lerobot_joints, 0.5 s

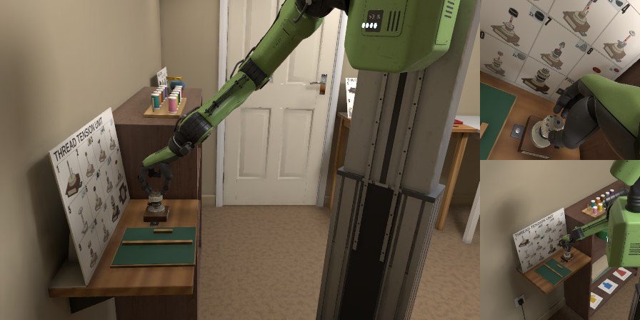R joints -29 48 97 -54 86, 310 -506 88, 3 -5 -100, 55 -84 6, 29, tips 15 24 124, 24 68 125, 6 69 125, -10 40 66. Torso joints 883. Base. Camera 849 270 516, -72 -61 -34, -66 75 4
{"j1.pos": -29.3, "j2.pos": 47.8, "j3.pos": 97.2, "j4.pos": -54.5, "j5.pos": 86.1, "grip.pos": 30, "thumb_x.pos": 15.0, "thumb_y.pos": 24.5, "thumb_z.pos": 124.4, "index_x.pos": 23.8, "index_y.pos": 68.4, "index_z.pos": 125.2, "middle_x.pos": 6.3, "middle_y.pos": 68.8, "middle_z.pos": 125.2, "ring_x.pos": -9.9, "ring_y.pos": 40.0, "ring_z.pos": 65.5, "t1.pos": 883.1, "forward.pos": 0.0, "left.pos": 0.0, "turn_left.pos": 0.0}

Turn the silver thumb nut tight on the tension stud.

{"j1.pos": -35.0, "j2.pos": 52.4, "j3.pos": 95.6, "j4.pos": -38.2, "j5.pos": 79.9, "grip.pos": 20, "thumb_x.pos": 15.0, "thumb_y.pos": 29.5, "thumb_z.pos": 124.4, "index_x.pos": 23.8, "index_y.pos": 64.4, "index_z.pos": 125.2, "middle_x.pos": 6.3, "middle_y.pos": 63.8, "middle_z.pos": 125.2, "ring_x.pos": -10.2, "ring_y.pos": 40.1, "ring_z.pos": 65.4, "t1.pos": 883.1, "forward.pos": -0.1, "left.pos": 0.0, "turn_left.pos": 0.0}
